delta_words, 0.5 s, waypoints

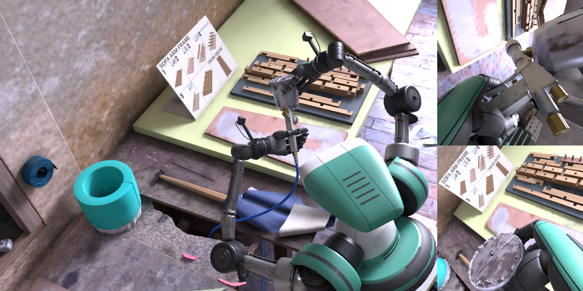R 102 1035 1266, -78 56 -26, 5 47 88, 76, tips 12 -14 122, 25 76 129, 4 78 126, -20 76 124, -40 60 112. L 147 1092 1105, 95 -30 7, -21 -78 -58, 28, tips 15 -41 123, 22 -98 126, 4 -69 123, -11 -45 114, -23 -46 102. Base. Camera 1445, -9 71 70, 99 12 0

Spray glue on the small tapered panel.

R left 14 up 3 away 1 tipnear 1 ccw 1 tipleft 2 close 15t503529505i498484498m500487497r503487497l509492499 L left 6 down 3 away 7 tipnear 1 ccw 1 tipleft 2 close 15t503479492i500503501m500502499r500501499l502505498 B500500500
